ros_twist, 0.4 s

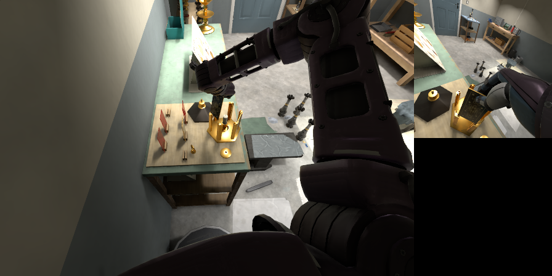R 574 -219 280, 33 9 -94, 26 -96 0, 0, tips 13 34 103, 20 43 105, 5 43 105, -8 34 48, -18 34 43. Base. Head -18 56. Camera 119 -24 718, 53 -17 -83, -31 -95 0

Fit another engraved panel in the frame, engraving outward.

twist: {linear: {x: -0.001, y: -0.002, z: -0.020}, angular: {x: 0.00, y: 0.00, z: 0.00}}
gripper: {position: 0.000}
thumb: {thumb_x: 0.000, thumb_y: 0.000, thumb_z: 0.000}
index: {index_x: 0.000, index_y: 0.000, index_z: 0.000}
middle: {middle_x: 0.000, middle_y: 0.000, middle_z: 0.000}
ring: {ring_x: 0.000, ring_y: 0.000, ring_z: 0.000}
little: {little_x: 0.000, little_y: 0.000, little_z: 0.000}
cmd_vel: {linear: {x: 0.000, y: 0.000}, angular: {z: 0.000}}
head: {pan: 0.00, tilt: 0.00}
